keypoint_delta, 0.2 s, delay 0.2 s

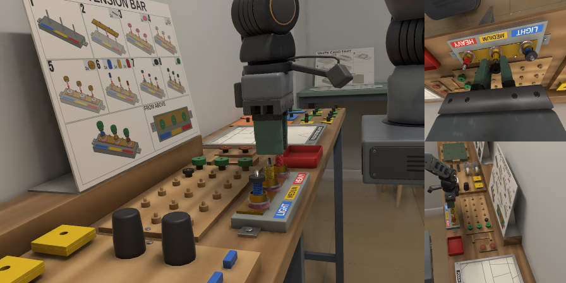R 79 121 564, 1 100 0, -37 1 -93, 21. Camera 202, -1 19 98, 100 8 0

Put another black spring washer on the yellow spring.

R500516500496501490504501509
